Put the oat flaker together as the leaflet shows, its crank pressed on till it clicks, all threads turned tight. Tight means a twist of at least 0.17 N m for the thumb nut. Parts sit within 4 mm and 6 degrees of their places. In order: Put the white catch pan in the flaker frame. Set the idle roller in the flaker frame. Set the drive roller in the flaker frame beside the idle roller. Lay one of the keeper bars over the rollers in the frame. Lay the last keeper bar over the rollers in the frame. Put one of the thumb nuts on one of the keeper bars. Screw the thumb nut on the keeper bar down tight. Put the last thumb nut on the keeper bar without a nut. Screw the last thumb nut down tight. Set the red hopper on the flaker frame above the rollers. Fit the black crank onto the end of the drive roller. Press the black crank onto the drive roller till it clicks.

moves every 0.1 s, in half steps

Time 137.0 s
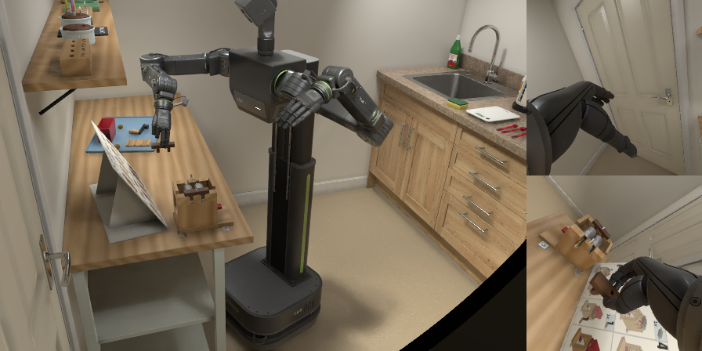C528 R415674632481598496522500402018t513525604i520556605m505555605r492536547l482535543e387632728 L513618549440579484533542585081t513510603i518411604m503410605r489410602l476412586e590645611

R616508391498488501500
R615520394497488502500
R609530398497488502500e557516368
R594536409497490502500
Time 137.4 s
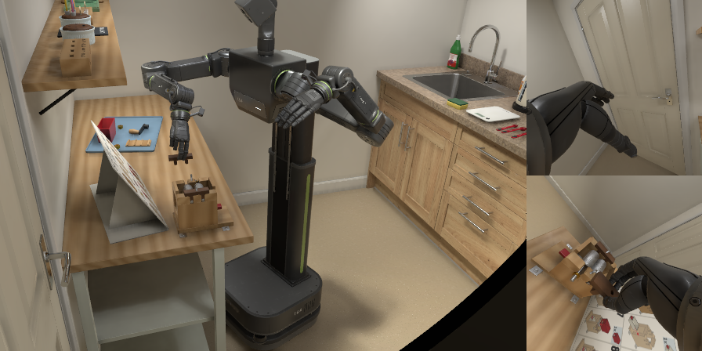C528 R433677615481598494528500404018t513525604i520556605m505555605r492536547l482535543e393634706 L513618549440579484533542585081t513510603i518411604m503410605r489410602l476412586e590645611

R576540425498492501500
R549538451498494501500
R528532473
R511520491
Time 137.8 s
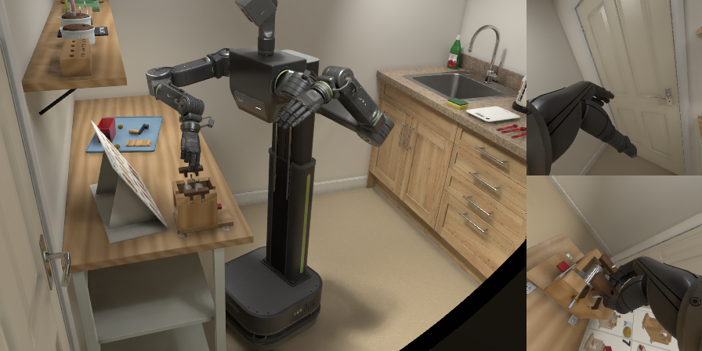C528 R441683606480598494531500405018t513525604i520556605m505555605r492536547l482535543e400637694 L514618549440579484533542585081t513510603i518411604m503410605r489410602l476412586e590645611

R503510501498500501500
hold
hold
R501500502
hold
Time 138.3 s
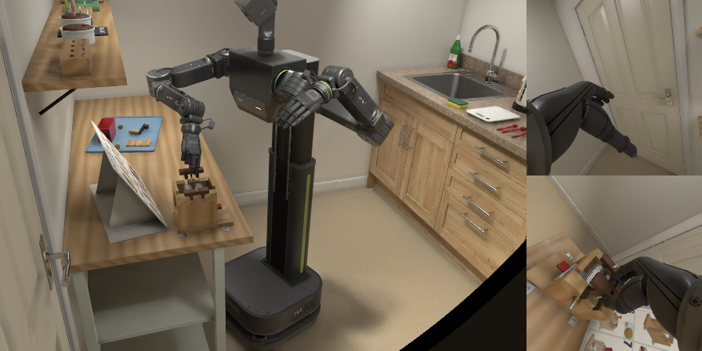C528 R441684606480598493531500405018t513525604i520556605m505555605r492536547l482535543e401638694 L513618549440579484533542585081t513510603i518411604m503410605r489410602l476412586e590645611

R500500504
R500504507499496498500
R499508510497494499500
R499512510497494499500
